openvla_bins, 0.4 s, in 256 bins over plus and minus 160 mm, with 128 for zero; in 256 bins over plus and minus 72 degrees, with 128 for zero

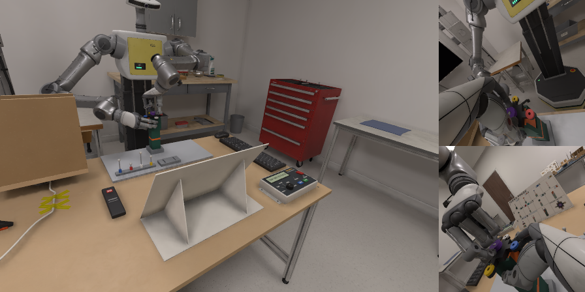R -341 -123 1097, 73 10 68, 60 39 -70, 39, tips 14 22 134, 26 77 135, 7 77 135, -11 47 60. L -333 -164 1084, -10 91 41, 89 27 -37, 10, tips 17 -32 122, 18 -70 123, 7 -48 68, -11 -46 60. Base. Camera 557, 10 -90 -42

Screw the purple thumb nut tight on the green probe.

129 128 128 128 128 128 59 128 128 128 128 128 128 128 128 128 128 128 128 129 128 129 128 129 129 0 128 129 128 127 127 129 128 128 128 128 128 128 128 128 128
